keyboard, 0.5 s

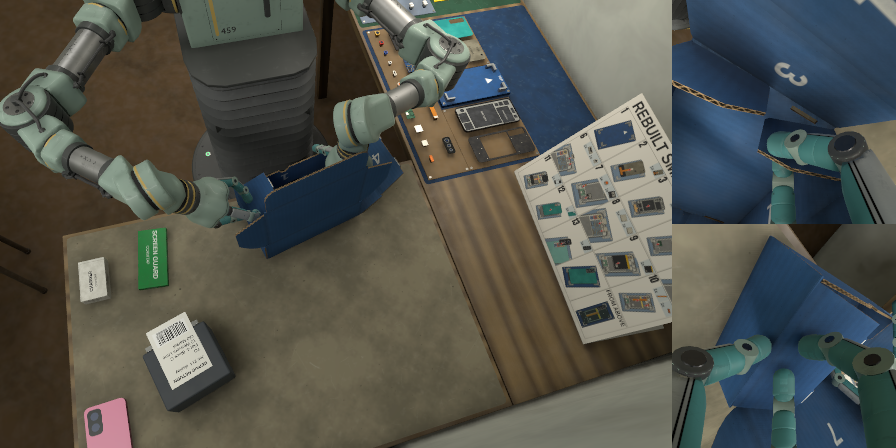R -125 832 404, 56 79 26, 67 -62 41, 24, tips 0 -20 147, 18 11 146, -17 10 146. L 79 874 482, -1 100 -2, 100 1 6, 75, tips 0 -5 137, 98 -59 125, -15 -9 145. Base. Camera 1769, 6 91 41, 100 -7 0

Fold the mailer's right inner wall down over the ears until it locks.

R> d1 z4 index -1 0 0 L> d1 r8 s2 i2 j1 x16 index -1 -2 0
